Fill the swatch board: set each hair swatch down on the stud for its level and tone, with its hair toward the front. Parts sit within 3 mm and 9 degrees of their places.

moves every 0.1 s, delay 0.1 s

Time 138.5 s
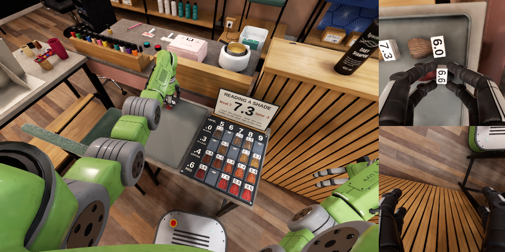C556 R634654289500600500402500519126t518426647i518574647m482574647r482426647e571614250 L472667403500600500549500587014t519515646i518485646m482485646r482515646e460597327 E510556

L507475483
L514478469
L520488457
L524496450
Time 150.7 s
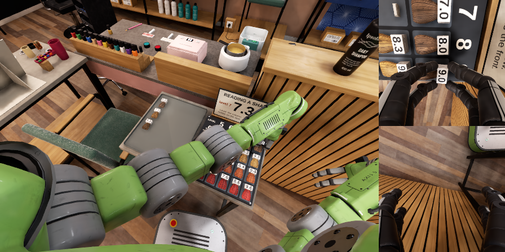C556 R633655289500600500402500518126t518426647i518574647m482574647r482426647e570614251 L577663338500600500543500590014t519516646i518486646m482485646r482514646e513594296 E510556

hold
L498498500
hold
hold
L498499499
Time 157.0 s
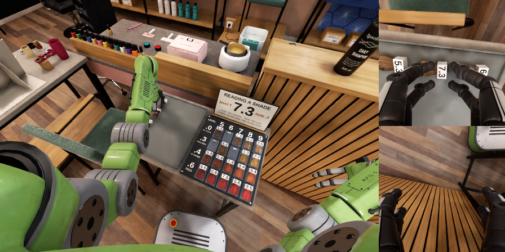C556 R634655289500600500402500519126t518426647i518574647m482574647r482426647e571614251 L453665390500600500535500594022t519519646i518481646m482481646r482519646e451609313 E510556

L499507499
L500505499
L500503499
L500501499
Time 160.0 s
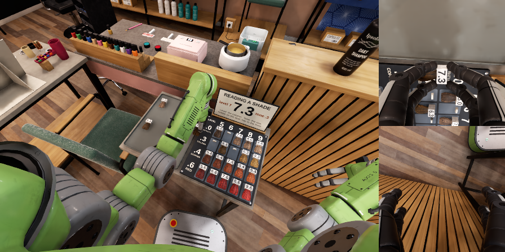C556 R634655289500600500402500519126t518426647i518574647m482574647r482426647e571614251 L510658356500600500539500592014t519515646i518485646m482485646r482515646e471616292 E510556

L547499470500501499500
L547499470500502499500
L547499470i500501500
L544502472
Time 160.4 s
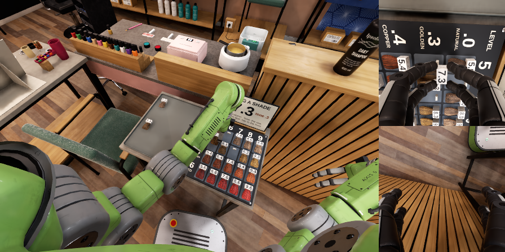C556 R634655289500600500402500519126t518426647i518574647m482574647r482426647e571614251 L530658343499600500542500591014t519515646i518485646m482485646r482515646e480616288 E510556

L538506476500501499500
L526510483
L513513490
L503511496
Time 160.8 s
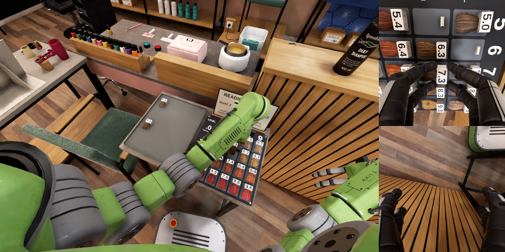C556 R634655290500600500402500519126t518426647i518574647m482574647r482426647e570614251 L546660334499600500543500590014t519515646i518485646m482485646r482515646e488616286 E510556

hold
hold
L499499500500500499500
hold
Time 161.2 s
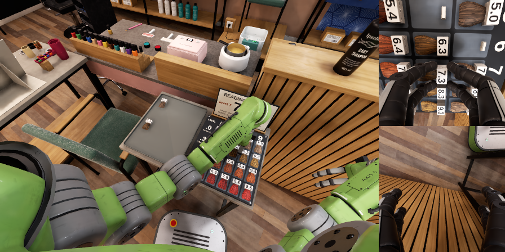C556 R634655289500600500402500518126t518426647i518574647m482574647r482426647e570614251 L547663333500600500543500590014t519515646i518485646m482485646r482515646e488617285 E510556

hold
L498501499499500500500
L498503499
L499504500
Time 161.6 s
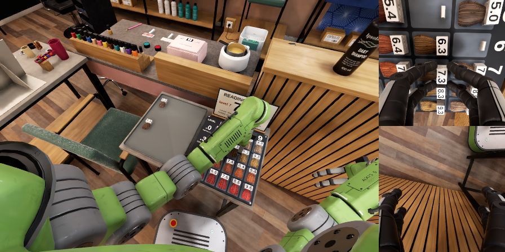C556 R634655290500600500402500519126t518426647i518574647m482574647r482426647e570614251 L547664333500600500543500590014t519515646i518485646m482485646r482515646e488617286 E510556

L499504500
L499505499i500502499
L499506499
L499503499
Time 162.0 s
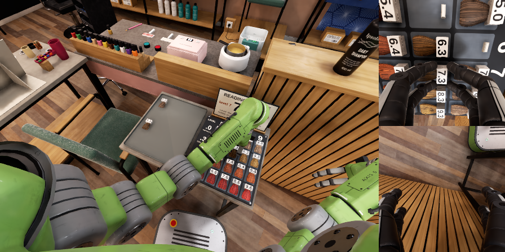C556 R634655289500600500402500519126t518426647i518574647m482574647r482426647e570614251 L547666333500600499543501590014t519515646i518485646m482485646r482515646e488618286 E510556

hold
Li500501500
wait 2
Lt500499500i500501500m500501500r500499500
Lt500501500i500500499m500499500r500501500
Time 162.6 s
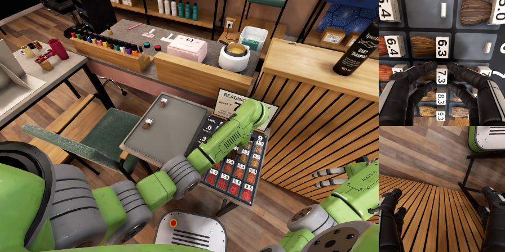C556 R634655290500600500402500519126t518426647i518574647m482574647r482426647e570614251 L547667333500600499543501590014t519515646i518485646m482485646r482515646e488619286 E510556

Lt500502500i500499500m500498500r500502500
Lt500503500i500498500m500498500r500502500
Lt500502500i500498500m500498500r500502500
L499498499i500498500m500498500r500502500
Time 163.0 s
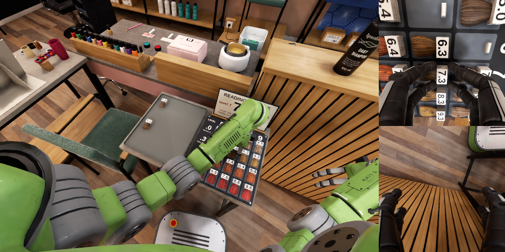C556 R634655290500600500402500519126t518426647i518574647m482574647r482426647e570614251 L547667333500600499543501590017t519517646i518484646m482483646r482517646e488619286 E510556

L499492499t500501500i500498500m500498500r500502500
L497485500
L485482505i500498500
L471483510i500499500
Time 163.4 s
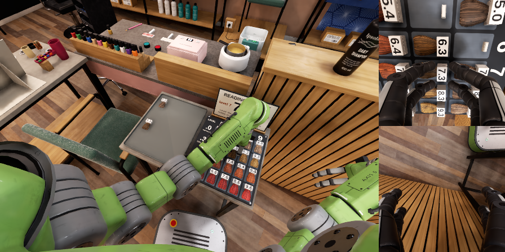C556 R634655289500600500402500519126t518426647i518574647m482574647r482426647e570614251 L547664333500600499543500590021t519518646i518482646m482481646r482519646e488618286 E510556

L458489515t500501501i500499501
L451496517
L447500518
L447500519
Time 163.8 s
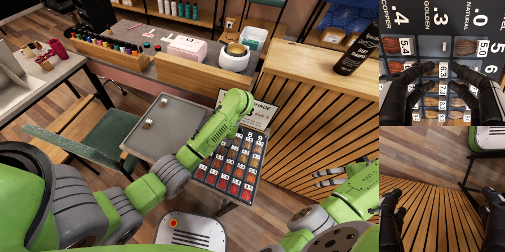C556 R634655290500600500402500518126t518426647i518574647m482574647r482426647e570614251 L532659338501600499543500590023t519519647i518480646m482481646r482519646e479618286 E510556

L447500519
L447500519
L448500519
L447500519500499501500
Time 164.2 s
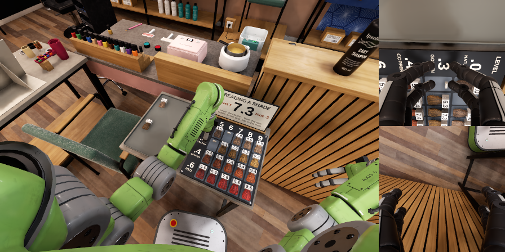C556 R634655289500600500402500519126t518426647i518574647m482574647r482426647e571614251 L510659347501600499543500590024t519520647i518480647m482481646r482519646e469619285 E510556

L447500518
L448499518
L448499518
L448500519
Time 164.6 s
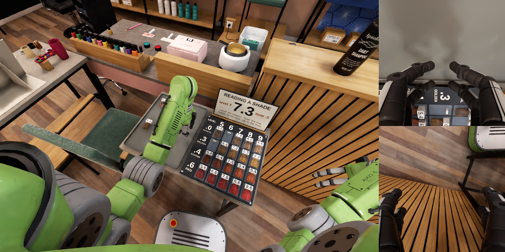C556 R634655289500600500402500519126t518426647i518574647m482574647r482426647e571614251 L489659355501600499542501591024t519520647i518480647m482481646r482519646e461618286 E510556

L448500518501499501500
L448499519
L447499518
L449500518
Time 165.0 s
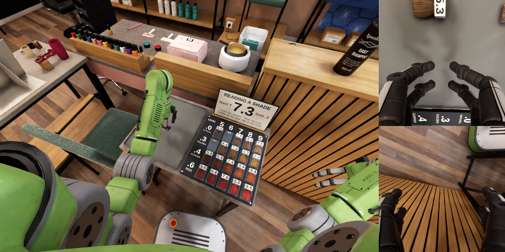C556 R634655289500600500402500519126t518426647i518574647m482574647r482426647e571614251 L467659363500600500541500591024t519520647i518480647m482481646r482519646e455617290 E510556

L454502516
L462504513
L475508508
L487509504
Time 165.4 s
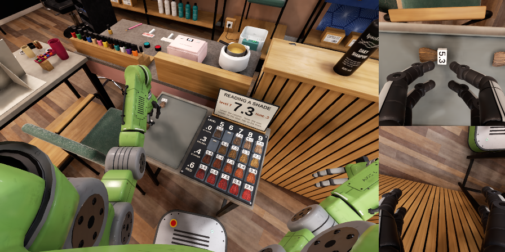C556 R634655289500600500402500519126t518426647i518574647m482574647r482426647e571614251 L448660370500600499541500591023t519520647i518480647m482481646r482519646e448615295 E510556

L495506501
hold
hold
hold
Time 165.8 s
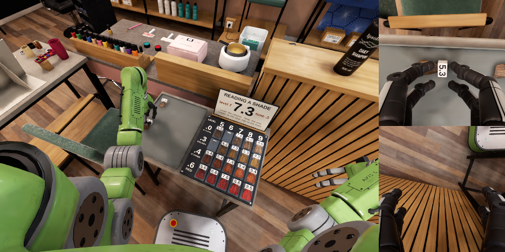C556 R634655289500600500402500519126t518426647i518574647m482574647r482426647e571614251 L445663371500600500541500591023t519520647i518480647m482481646r482519646e447616296 E510556

hold
hold
L501500499
hold
hold
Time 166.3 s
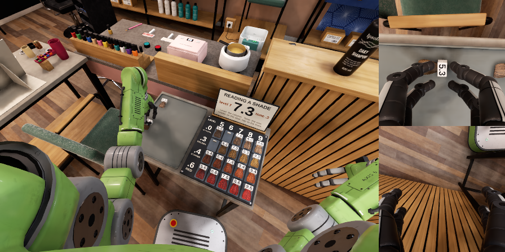C556 R634655289500600500402500519126t518426647i518574647m482574647r482426647e571614251 L445663371500600500541500591023t519520647i518480647m482481646r482519646e447616296 E510556

hold
L498503500
L497508501
L498510500
L499508500
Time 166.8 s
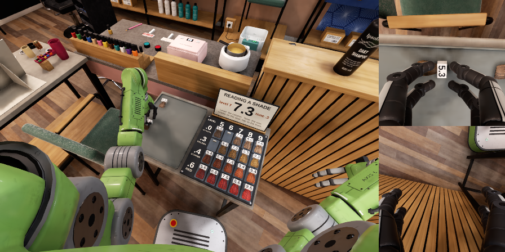C556 R634655289500600500402500519126t518426647i518574647m482574647r482426647e571614251 L445665372500600500541500591023t519520647i518480647m482481646r482519646e447617296 E510556

L499506499
L499504499
hold
hold
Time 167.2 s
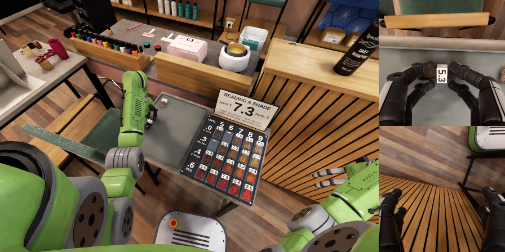C556 R634655289500600500402500519126t518426647i518574647m482574647r482426647e571614251 L444668372500600500541500591023t519520647i518480647m482481646r482519646e447618296 E510556

hold
Lt500494500i500505500m500504500r500496500
hold
Li500505500m500504500r500496500
Lt500497499i500504499m500504499r500496499
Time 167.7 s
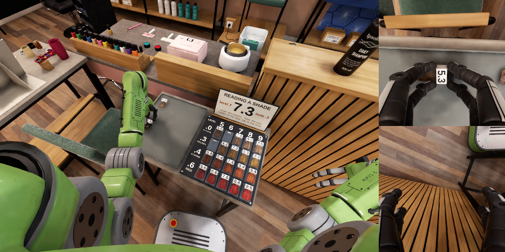C556 R634655289500600500402500519126t518426647i518574647m482574647r482426647e571614251 L444668372500600500541500591015t519515647i518484647m482484646r482516646e447618296 E510556

L500496499
L500488499
L506480497i500503499
L517475493
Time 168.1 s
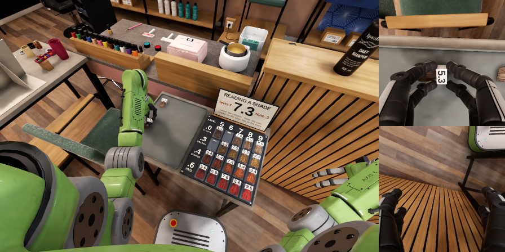C556 R634655289500600500402500519126t518426647i518574647m482574647r482426647e571614251 L445665372500600500541500591013t519514647i518485647m482485646r482515646e447617296 E510556

L530478488
L542487485
L550496482
L553499481
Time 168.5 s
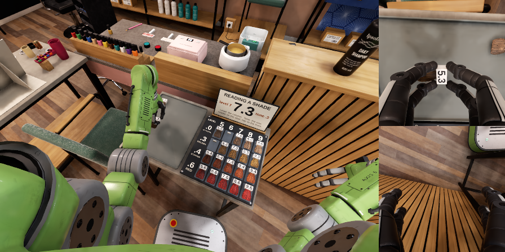C556 R634655289500600500402500519126t518426647i518574647m482574647r482426647e571614251 L459658367500600500541500591013t519514647i518485647m482485646r482515646e451615293 E510556

L553500480
L552500481
L552500481
L552499481500501499500
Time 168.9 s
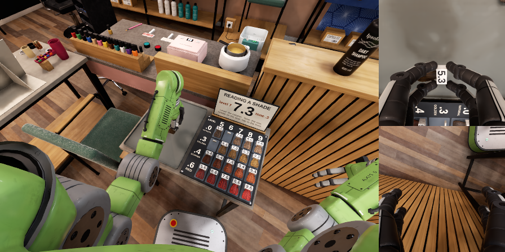C556 R634655289500600500402500519126t518426647i518574647m482574647r482426647e571614251 L481658359499600500541500591013t519514647i518485647m482485646r482515646e459617288 E510556

L552499480
L552499481
L552499481
L552500481
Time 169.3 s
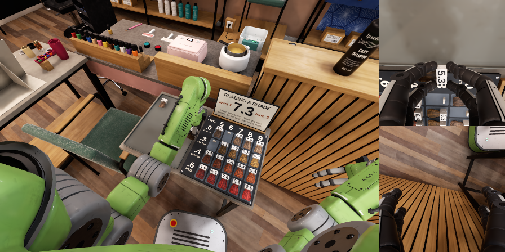C556 R634655289500600500402500519126t518426647i518574647m482574647r482426647e571614251 L504658351499600500542500591013t519514647i518485647m482485646r482515646e466617287 E510556

L548502482500501499500
L542506484
L530510488
L515513493
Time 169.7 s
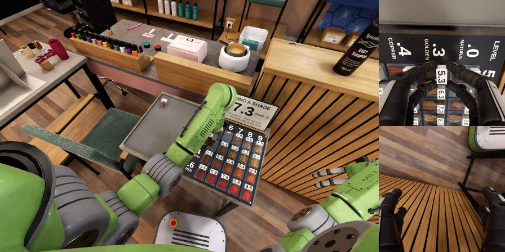C556 R634655289500600500402500519126t518426647i518574647m482574647r482426647e571614251 L521659345499600500543500590013t519514647i518485647m482485646r482515646e475618287 E510556

L504511497
hold
hold
Le500495501
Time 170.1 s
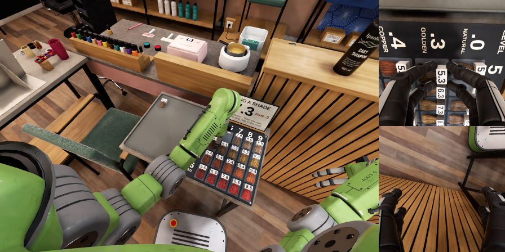C556 R634655289500600500402500518126t518426647i518574647m482574647r482426647e571614251 L526663343500600500543500590013t519514647i518485647m482485646r482515646e477620286 E510556

hold
hold
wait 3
L498499500
hold
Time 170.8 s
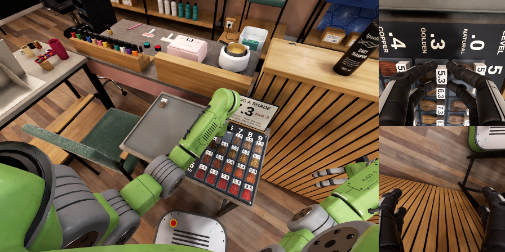C556 R634655289500600500402500519126t518426647i518574647m482574647r482426647e571614251 L526663343500600500543500590013t519514647i518485647m482485646r482515646e477620286 E510556

hold
hold
L498501499499502499500
L498503499498504499500
L498505499
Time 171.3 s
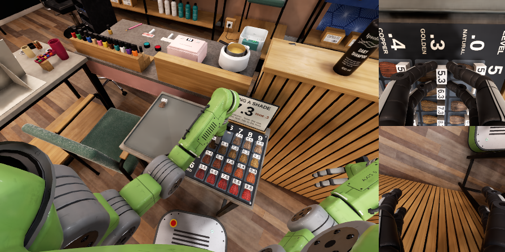C556 R634655289500600500402500519126t518426647i518574647m482574647r482426647e571614251 L525664343501600499544500590013t519514647i518485647m482485646r482515646e476620286 E510556

L499505499
L499505499
L499505500
hold
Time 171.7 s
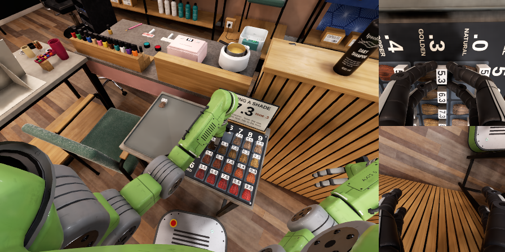C556 R634655289500600500402500519126t518426647i518574647m482574647r482426647e571614251 L525666343501600498546501589013t519514647i518485647m482485646r482515646e476620286 E510556

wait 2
Li500502499
Lt500499500i500501500m500501500r500499500
Lt500501500i500499500m500499500r500501500
Lt500502500i500498500m500498500r500502500
Lt500502500i500498500m500498500r500502500
Lt500503500i500497500m500497500r500503500
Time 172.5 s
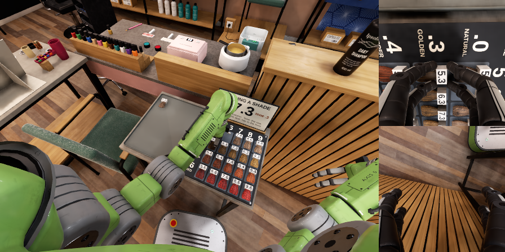C556 R634655289500600500402500519126t518426647i518574647m482574647r482426647e571614251 L525667343501600499546501589015t519515647i518484647m482484646r482516646e476621286 E510556

Lt500503500i500497500m500497500
Lt500503500m500498500
L499498499
L499492499
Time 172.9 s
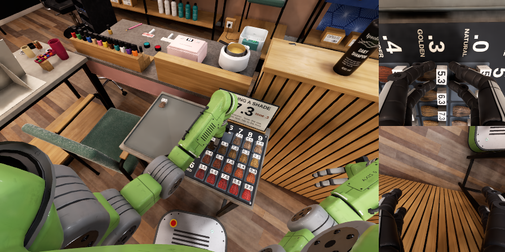C556 R634655289500600500402500519126t518426647i518574647m482574647r482426647e571614251 L525667343501600499546501589022t519518647i518481647m482481646r482519646e476621286 E510556

L497485501
L488482510
L477483521500499500500
L467489531500498500500
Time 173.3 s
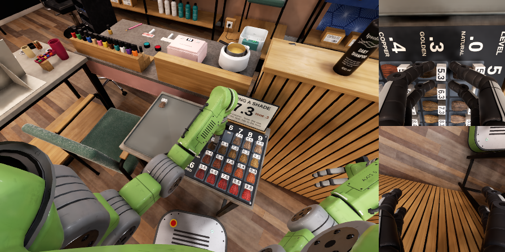C556 R634655290500600500402500519126t518426647i518574647m482574647r482426647e570614251 L523662345501600499546501589023t519519647i518481647m482481646r482519646e476618288 E510556

L461495538500498500500
L459499539500498500500
L459499539501498500500
L459499538501497501500
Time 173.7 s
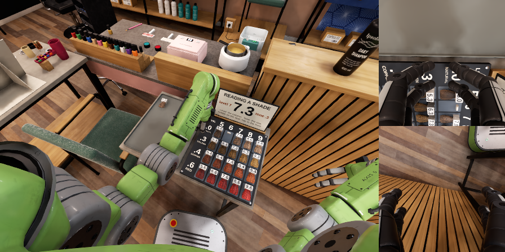C556 R634655289500600500402500519126t518426647i518574647m482574647r482426647e571614251 L509659360501600498543501590023t519519647i518481647m482481646r482519646e472615295 E510556

L459499539
L459499539501498500500
L459499539501498500500
L459499539501497500500
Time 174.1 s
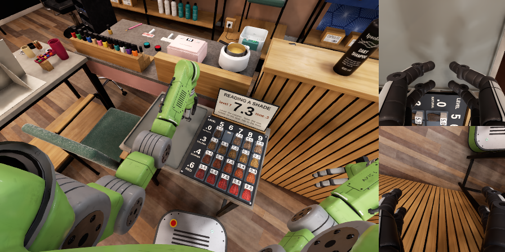C556 R634655289500600500402500519126t518426647i518574647m482574647r482426647e571614251 L492659376501600498540501591023t519519647i518481647m482481646r482519646e466611306 E510556

L459499539502497500500
L459499538
L460499538502498501500
L464501535502497501500
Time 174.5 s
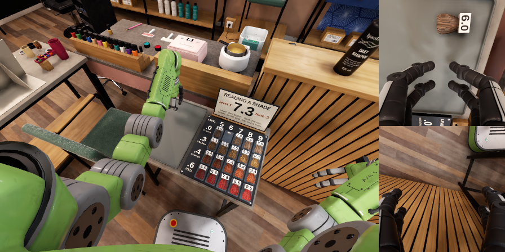C556 R634655289500600500402500518126t518426647i518574647m482574647r482426647e571614250 L475659393501600499537501593023t519519647i518481647m482481646r482519646e460604318 E510556

L469504530
L479507519501498500500
L489508510
L497506503502499500500
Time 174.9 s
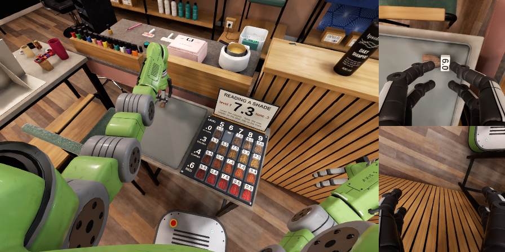C556 R634655289500600500402500519126t518426647i518574647m482574647r482426647e571614250 L462661405500600499534501594023t519519647i518481647m482481646r482519646e455593329 E510556

L500502500
hold
hold
L500499499500500500500
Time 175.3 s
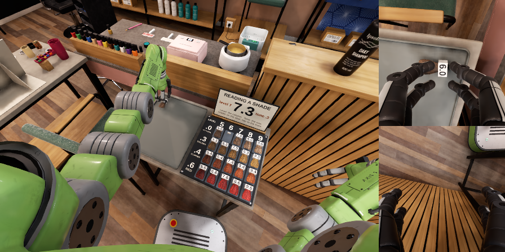C556 R634655289500600500402500519126t518426647i518574647m482574647r482426647e571614250 L461663407500600500533500594023t519519647i518481647m482481646r482519646e455593330 E510556

hold
L499501499
L497505499
L497508500
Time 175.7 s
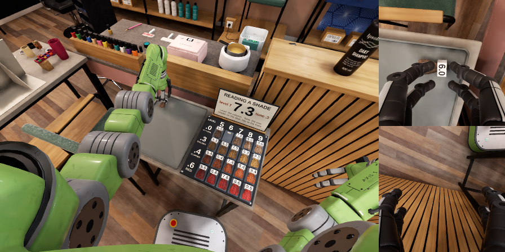C556 R634655289500600500402500519126t518426647i518574647m482574647r482426647e571614250 L461663407500600500533500594023t519519647i518481647m482481646r482519646e455593330 E510556

L498508500
L499507499
L500504498
L500503498
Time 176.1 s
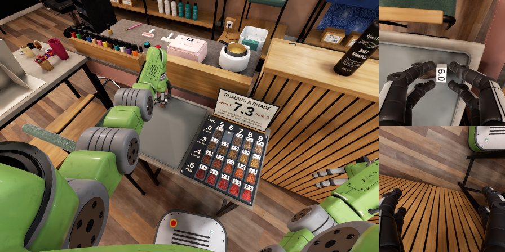C556 R634655289500600500402500519126t518426647i518574647m482574647r482426647e571614250 L461667408500600500533500594023t519519647i518481647m482481646r482519646e455592331 E510556

hold
L499499498
hold
hold
